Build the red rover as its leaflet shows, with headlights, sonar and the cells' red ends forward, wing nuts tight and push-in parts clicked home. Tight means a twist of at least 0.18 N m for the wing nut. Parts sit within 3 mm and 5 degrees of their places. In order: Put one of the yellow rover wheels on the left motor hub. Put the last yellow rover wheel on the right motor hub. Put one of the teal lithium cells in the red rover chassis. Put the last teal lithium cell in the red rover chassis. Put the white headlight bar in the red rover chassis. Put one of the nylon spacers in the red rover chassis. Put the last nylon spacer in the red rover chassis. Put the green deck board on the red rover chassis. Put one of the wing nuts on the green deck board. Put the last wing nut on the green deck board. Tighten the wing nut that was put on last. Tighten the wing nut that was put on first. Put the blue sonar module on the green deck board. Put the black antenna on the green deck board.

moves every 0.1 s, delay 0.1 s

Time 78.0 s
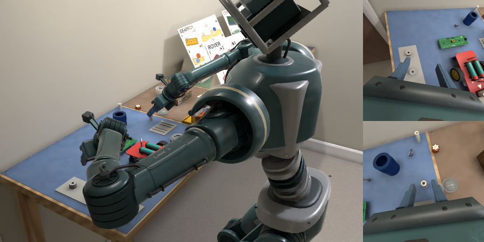C527 R465677606445577533551500586041e563610611 L435653487461574555582500557066e470606382

R496507503
R498502501
hold
hold
hold
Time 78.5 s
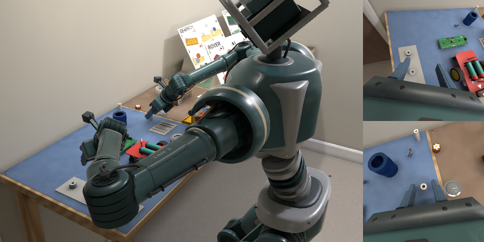C527 R463680607445576533551500586041e561612610 L435653487461574555582500557066e470606382

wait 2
R500500500500500499466
hold
R500500500500500500500
hold
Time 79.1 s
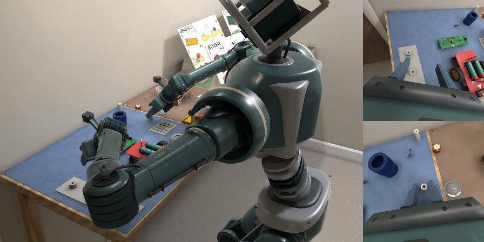C527 R463679607445577533551500586023e561611610 L435653487461574555582500557066e470606382

hold
hold
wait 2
R500489496
R500478488
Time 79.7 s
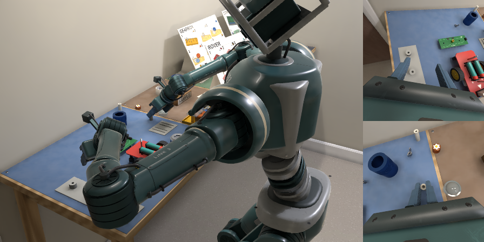C527 R463679607445577533551500586014e561611610 L435653487461574555582500557066e470606382

R499472471e494487500
R498473456e485488497
R497475446e480492495
R497477443e474494492
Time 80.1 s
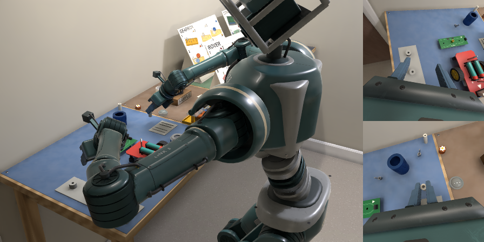C527 R463669596445577533551500586014e559607610 L435653487461574555582500557066e470606382

R497479442e469493489
R497481441499500499500
R497482441
R497484440
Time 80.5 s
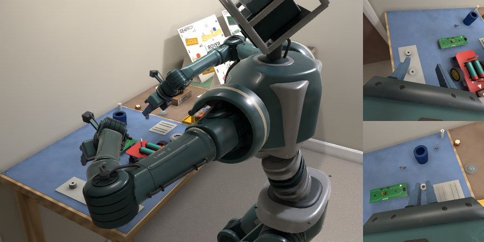C527 R463660572445577533551500586014e547605605 L435653487461574555582500557066e470606382

R497485440
R497488441e460496471
R497490443e461496467 Le500497499
R498494449e466498467
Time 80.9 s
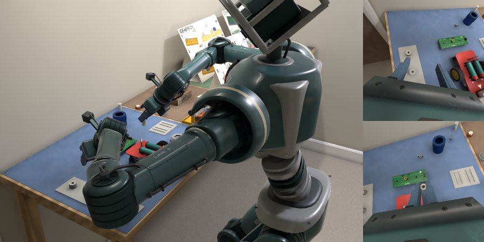C527 R463654548445577532551500586014e531604594 L435653487461574555582500557066e470606382

R498501460
R499506472
R499506485
hold
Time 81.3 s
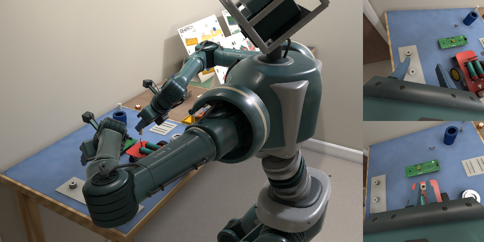C527 R462654530446577533551500586014e520604582 L435654487461574555582500557066e470605382

hold
hold
hold
hold
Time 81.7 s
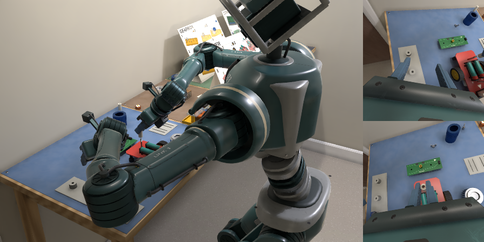C527 R462654529446577532551500586014e519605581 L435653487461574555582500557066e470605382

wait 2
R500501501
R500503502499500500500
R500504502
R500505502
R500505502
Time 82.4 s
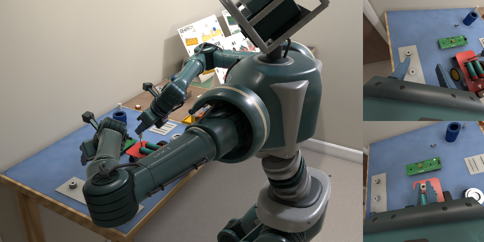C527 R462655530446578532551501586014e520605582 L435653487461574555582500557066e470605382

R500505501
R500505501
R500505500
R500505500
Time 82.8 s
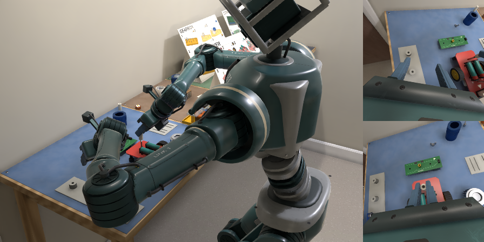C527 R462658530446578532551501586014e520606582 L435653487461574555582500557066e470605382

R500506500
R500506500
R501506500
R501505500
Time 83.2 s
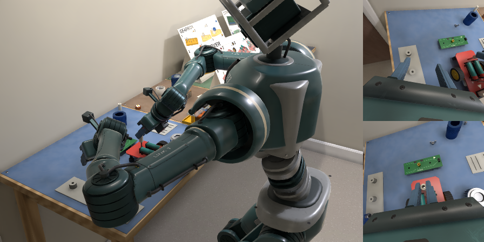C527 R462660530446578532551500586014e520608582 L435653487461574555582500557066e470605382

R500505500
R500505500
R500505499
R500505499
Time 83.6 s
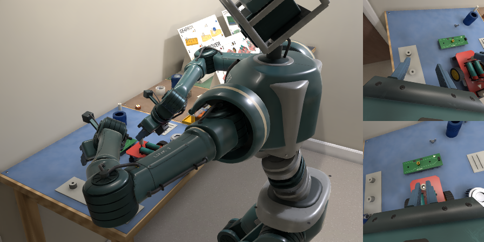C527 R463662530446578532551500586014e520609582 L435653487461574555582500557066e470605382

R500506500
R500506500
R500506500
R500505500
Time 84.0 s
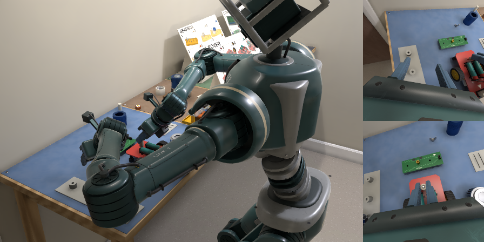C527 R463664530446578532551501586014e520610581 L435653487461574555582500557066e470605382

R500505500
R500505500
R500505500
R500506500
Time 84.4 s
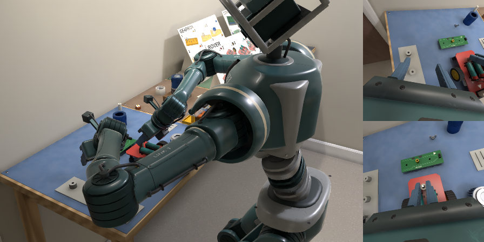C527 R463667530446578532551501586014e520612581 L435653487461574555582500557066e470605382

R500506500
R501505500
hold
hold
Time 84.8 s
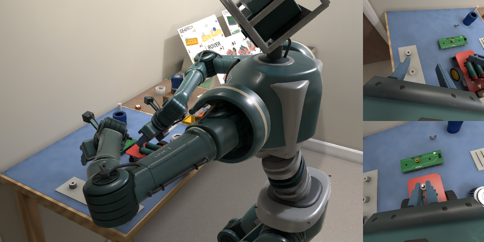C527 R463667530445577532551501586014e520612581 L435653487461574555582500557066e470605382

R499500500500500500500
hold
hold
hold
R500500500500500500514
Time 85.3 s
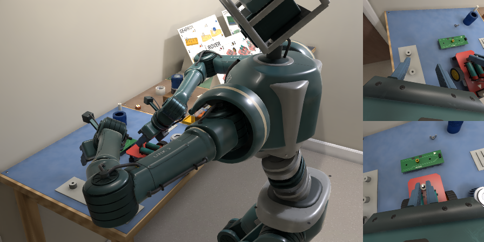C527 R462667530445577532551501586014e520612581 L435653487461574555582500557066e470605382

R500500500500500500508
hold
hold
hold
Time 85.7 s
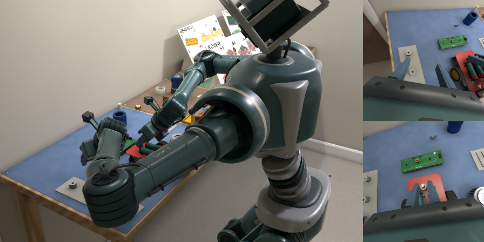C527 R462667530445577532551501586022e520612581 L435653487461574555582500557066e470605382

hold
R503497498499500499500
R507492496
R508486495
R507484496
R504489497
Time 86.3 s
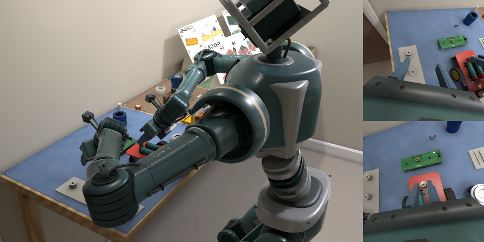C527 R465664529446578532551501586022e520611581 L435653487461574555582500557066e470605382

R502496499
hold
hold
R498488509501500500519
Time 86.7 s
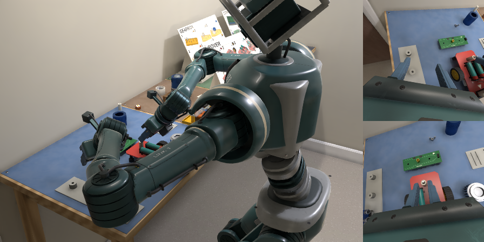C527 R466661528446578532551501586022e520610581 L435653487461574555582500557066e470605382

R495477521501500501500
R490474537502500503500
R487480549502500503500
R485486558502500503500
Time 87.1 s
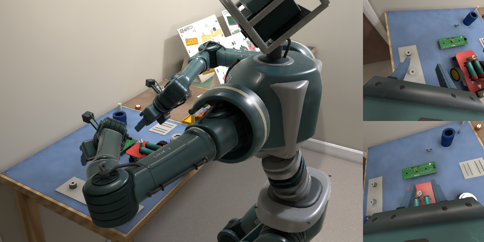C527 R463653539444576533551500586041e524605587 L435653487461574555582500557066e470605382

R485492560502500503500
R484495561502500503500e530492523
R484498560502500503500
R485501559502500503500
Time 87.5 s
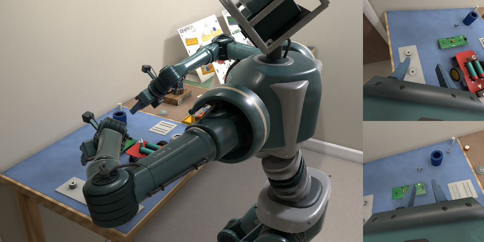C527 R455650563441573535551500586041e536602598 L435654487461574555582500557066e470605382

R485504560502500503500
R484506559502500503500
R483508558502500503500
R483511557502500503500e509503504
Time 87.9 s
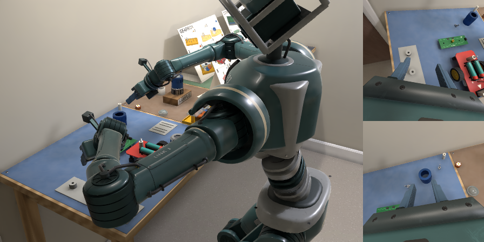C527 R448652588438569537551500586041e546603604 L435653487461574555582500557066e470605382

R483513558502501503500
R483517556502500503500
R483522552502500503500
R484525546502500503500
